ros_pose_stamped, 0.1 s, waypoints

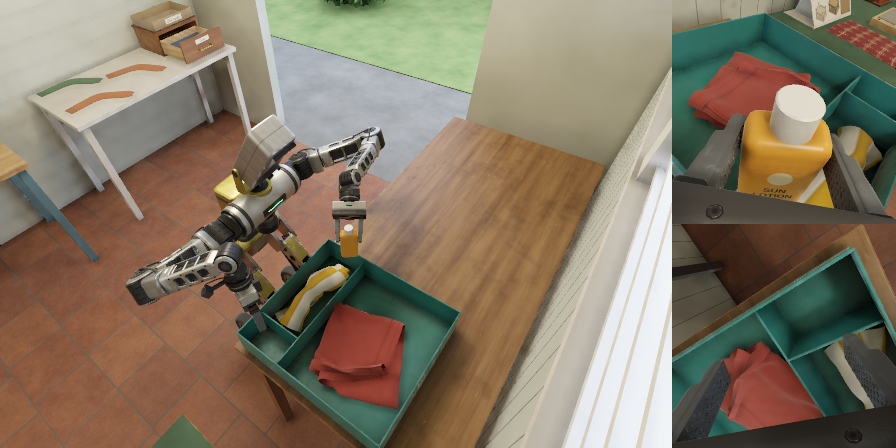R 375 -369 235, 24 -10 -97, -90 35 -26, 92. L 431 5 226, 50 -77 -41, -84 -54 0, 60. Base. Camera 904 -636 1180, -42 52 -74, 81 59 -5
right_pose: {position: {x: 0.3748, y: -0.3694, z: 0.2347}, orientation: {x: -0.561, y: 0.817, z: -0.110, w: 0.072}}
right_gripper: {position: 0.0917}
left_pose: {position: {x: 0.4306, y: 0.0048, z: 0.2260}, orientation: {x: 0.737, y: -0.401, z: 0.477, w: 0.260}}
left_gripper: {position: 0.0604}
base: {forward: 0.0000, left: 0.0000, turn_left: 0.000}

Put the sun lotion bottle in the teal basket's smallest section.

right_pose: {position: {x: 0.3739, y: -0.3856, z: 0.2358}, orientation: {x: -0.549, y: 0.824, z: -0.119, w: 0.073}}
left_pose: {position: {x: 0.4276, y: -0.0193, z: 0.2273}, orientation: {x: 0.728, y: -0.417, z: 0.472, w: 0.270}}
left_gripper: {position: 0.0547}
base: {forward: 0.0002, left: 0.0000, turn_left: 0.000}
